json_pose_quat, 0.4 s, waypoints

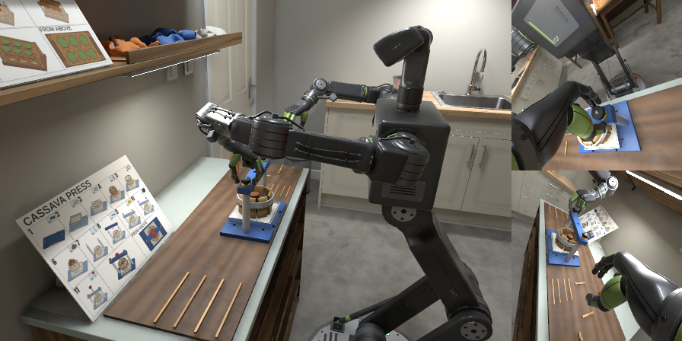R 394 -332 242, 15 23 -96, 56 78 27, 41, tips 15 19 124, 24 75 125, 6 75 125, -10 40 66, -21 40 59. L 465 100 217, 0 0 -100, 96 26 0, 37, tips 15 -21 124, 24 -74 125, 6 -73 125, -10 -42 60, -22 -40 54. Base. Camera 164 1076 699, 24 -88 -40, -96 -27 0
{"right": {"position": [0.394, -0.332, 0.242], "rotation": [0.040, 0.302, 0.943, 0.132], "gripper": 0.041, "thumb": [0.015, 0.019, 0.124], "index": [0.024, 0.075, 0.125], "middle": [0.006, 0.075, 0.125], "ring": [-0.010, 0.040, 0.066], "little": [-0.021, 0.040, 0.059]}, "left": {"position": [0.465, 0.100, 0.217], "rotation": [0.001, 0.606, 0.795, 0.000], "gripper": 0.037, "thumb": [0.015, -0.021, 0.124], "index": [0.024, -0.074, 0.125], "middle": [0.006, -0.073, 0.125], "ring": [-0.010, -0.042, 0.060], "little": [-0.022, -0.040, 0.054]}, "base": [0.000, 0.000, 0.000]}

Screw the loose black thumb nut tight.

{"right": {"position": [0.394, -0.332, 0.243], "ring": [-0.010, 0.040, 0.065], "little": [-0.022, 0.040, 0.059]}, "left": {"position": [0.464, 0.100, 0.218], "rotation": [-0.001, 0.207, 0.978, -0.002], "gripper": 0.035, "thumb": [0.016, -0.022, 0.124], "index": [0.024, -0.073, 0.125], "ring": [-0.010, -0.041, 0.065], "little": [-0.021, -0.039, 0.059]}}
